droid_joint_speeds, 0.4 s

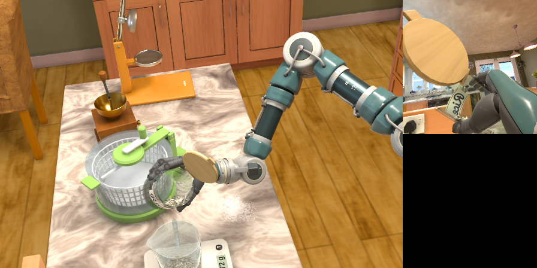R joints 40 112 -80 112 134 64 11, 432 -609 234, 95 -19 -26, 6 -69 72, 82, tips 18 -2 125, 20 97 125, 4 94 125, -13 96 122, -28 99 105. Torso joints 733. Camera 1066 49 1128, -59 -50 -63, -60 80 -7

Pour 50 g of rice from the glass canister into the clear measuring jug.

[0.18, 0.27, -0.28, 0.36, 0.15, 0.02, 0.60, 0.30, 0.000, 0.000, 0.000, 0.000, 0.000, 0.000, 0.000, 0.000, 0.000, 0.000, 0.000, 0.000, 0.000, 0.000, 0.000, -0.003]
